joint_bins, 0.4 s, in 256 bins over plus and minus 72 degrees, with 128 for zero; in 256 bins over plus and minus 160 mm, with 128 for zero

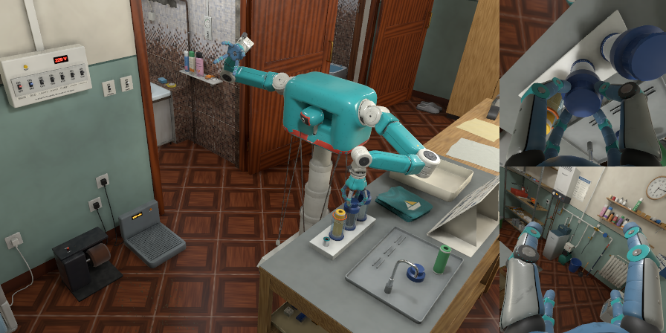R joints 45 82 15 130 -102 63 -32, 414 -291 1446, 90 44 -7, 39 -86 -33, 126, tips 0 -73 123, 72 0 123, 0 72 123, -72 0 123. L joints 20 72 -15 121 -102 102 -131, 350 407 987, 0 0 -100, -99 -13 0, 46, tips 0 30 123, 30 0 124, 0 -30 124, -30 0 124. Torso joints 514. Base. Camera 1658 1071 1996, -61 -60 -52, -71 71 2

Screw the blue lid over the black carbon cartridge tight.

129 128 127 128 128 128 128 255 128 128 128 128 128 128 128 128 128 128 128 128 120 148 137 128 145 119 132 135 128 136 128 137 128 128 128 119 128 118 128 128 128 128 128 128
